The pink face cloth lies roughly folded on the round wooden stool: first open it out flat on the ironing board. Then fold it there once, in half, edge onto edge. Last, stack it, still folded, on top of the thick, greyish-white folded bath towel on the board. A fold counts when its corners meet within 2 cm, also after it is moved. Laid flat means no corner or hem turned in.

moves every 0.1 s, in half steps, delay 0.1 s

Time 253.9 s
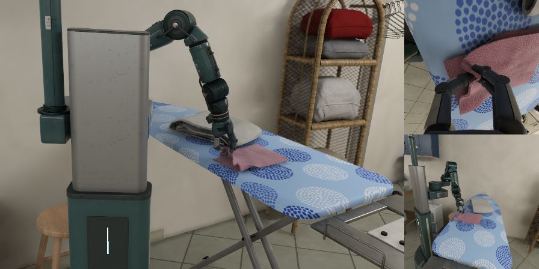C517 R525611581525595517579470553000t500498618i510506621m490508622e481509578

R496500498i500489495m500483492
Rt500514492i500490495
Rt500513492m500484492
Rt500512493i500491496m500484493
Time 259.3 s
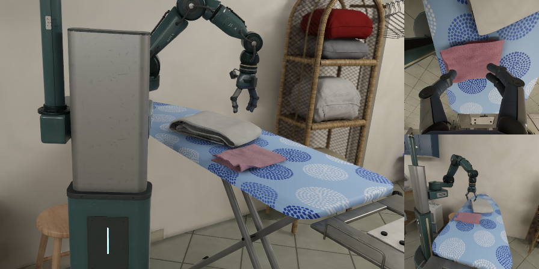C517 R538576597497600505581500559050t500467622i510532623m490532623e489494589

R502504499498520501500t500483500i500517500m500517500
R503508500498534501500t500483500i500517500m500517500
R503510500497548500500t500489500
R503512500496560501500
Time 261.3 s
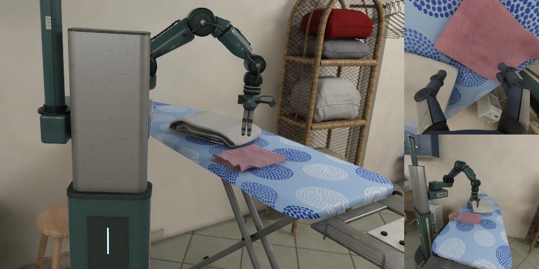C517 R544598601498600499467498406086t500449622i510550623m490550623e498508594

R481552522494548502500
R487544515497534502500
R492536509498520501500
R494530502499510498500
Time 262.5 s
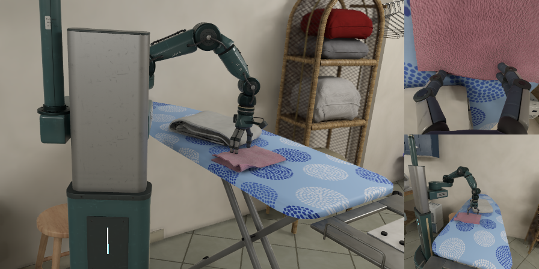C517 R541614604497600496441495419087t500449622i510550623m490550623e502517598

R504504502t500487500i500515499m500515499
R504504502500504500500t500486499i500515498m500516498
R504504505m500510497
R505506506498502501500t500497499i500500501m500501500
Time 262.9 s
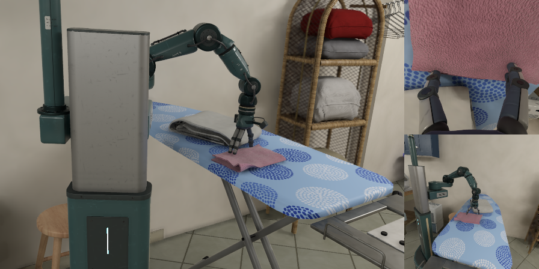C517 R542614605498600497439496421106t500437622i510566622m490567622e503518598

R505504506500502503500i500496501m500496501
R504504505500504503500t500501500i500495501m500495501
R502504503t500501501i500496501
R504504502498502501500i500497501m500498501
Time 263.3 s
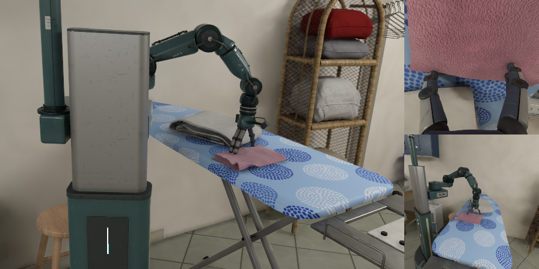C517 R543614606497600498437496422106t500436622i510564623m490564622e503519599

Rt500501501i500497501m500498501
Rt500502501
R500504500m500498501
hold
R500502500i500498501
R500488500500500500500m500498501
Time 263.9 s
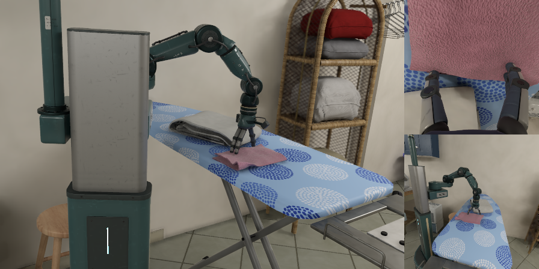C517 R544614606497600498437497422106t500436622i510563623m490563623e504519599

R499470498502500499500
R498452497503494498500t500501500i500499500m500499500e475472494
R496442495505484496500t500500499i500501500m500501500
R495444491505468494500t500499499
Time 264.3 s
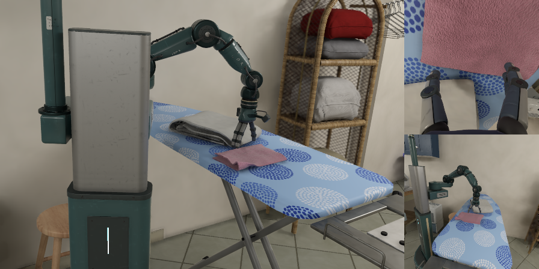C517 R544607606499600500440499420106t500438623i510561624m490561624e501515598

R496454488505452494500
R497460487504442492500t500499500
R499464486504438492500
R496464485504436492500
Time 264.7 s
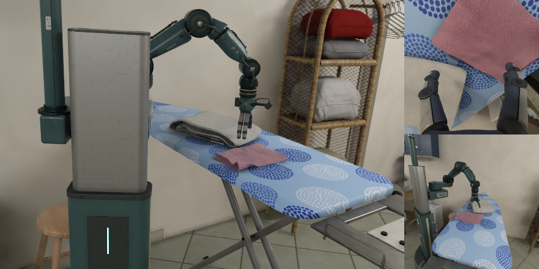C517 R544596604505600504479505402106t500436622i510562624m490563624e494506594

R495464484504436492500
R496462485501436492500
R496462485500436490500
R496464485500436487500
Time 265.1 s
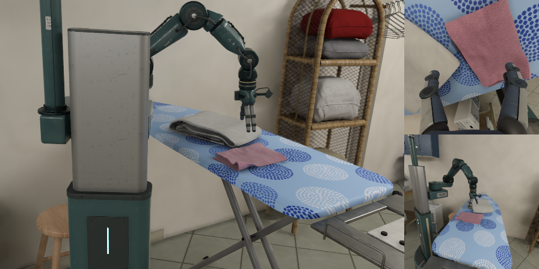C517 R543588601509599509528506404106t500436622i510562624m490563624e490500591

R498466484500436487500
R497468487500442487500
R499470488500450490500
R498478491500462493500
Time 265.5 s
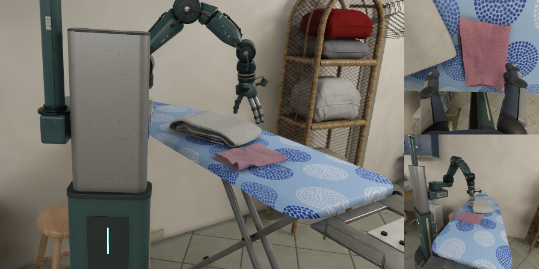C517 R543581598513598513563502423106t500436622i510562624m490563624e486497589

R498486494501474494500
R498492497500486497500
hold
hold
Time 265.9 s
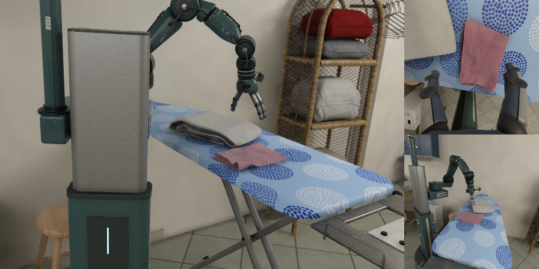C517 R543579597513598515575500434106t500436622i510562624m490563624e485495588

hold
R494508489497498502500t500508500i500492500m500492500
R488518481494494502500t500512500i500488500m500488500
R484524477494492502500t500511500i500490499m500490499
R483524475492492503500t500509499i500491499m500491499
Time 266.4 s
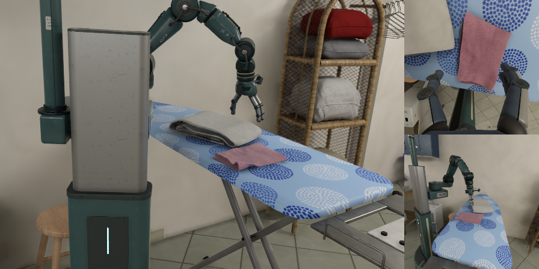C517 R541582594511599513578499437090t500447623i510551624m490552624e485496587

R485524474492492503500t500507499i500490499m500490499
R484524472492492503500t500506500i500489500m500489500
R484524472492490503500t500506500i500488500m500488500
R483524475492490503500t500507500i500488500m500488500
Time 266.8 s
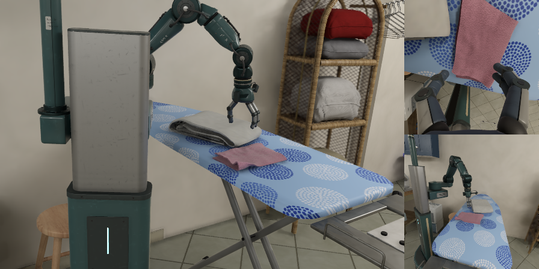C517 R537588588508599508582498443070t500455622i510539623m490540623e487497586

R483524475492492503500t500507500i500490500m500490500
R483524475492492503500t500508500i500495500m500495500
R483526475492492503500t500508500i500497500m500497500
R485526474492492503500t500508500m500498500
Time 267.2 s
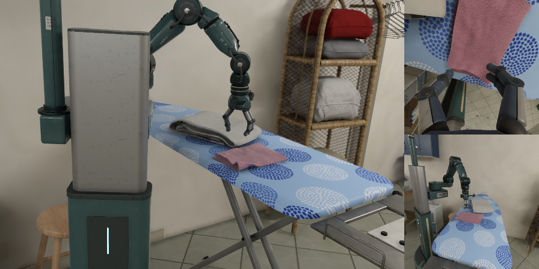C517 R534593583505600502585497448052t500464622i510531623m490531623e488498585

R483526475491490502500i500492499m500492499
R483530475493488500500t500502500i500499500m500499500
R480540475495484496500t500508499i500494499m500494499
R479546473495482494500t500501500i500503500m500503500
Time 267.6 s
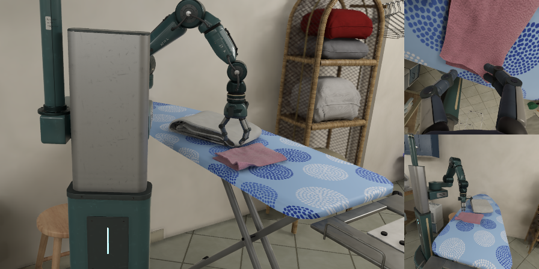C517 R530601577505600498590494457042t500470622i510527623m490527623e490501583

R484544479498486494500
R490536487499492496500
R494532492
R496530498499498498500e507522500
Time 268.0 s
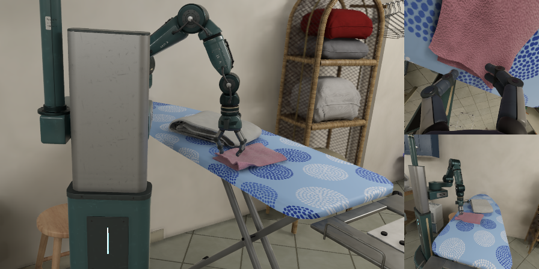C517 R528609574509600497593491463044t500470622i510529623m490529623e492504581

R497528500
R499524498
R499514498
hold
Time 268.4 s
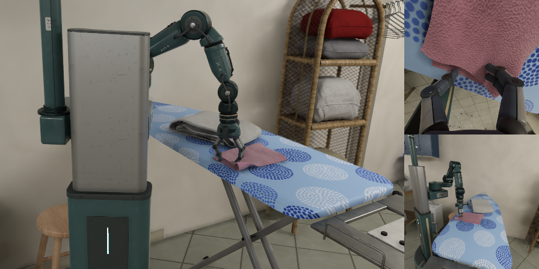C517 R528614574509600497593490464045t500470622i510529623m490529623e494508580

hold
R500504500
R500504500500502500500t500495501i500505501m500504501
R502504496500510500500t500487500i500512500m500512500
R502504493500518500500t500485500i500514500m500514500
R502504493500520503500t500485500i500513500m500513500
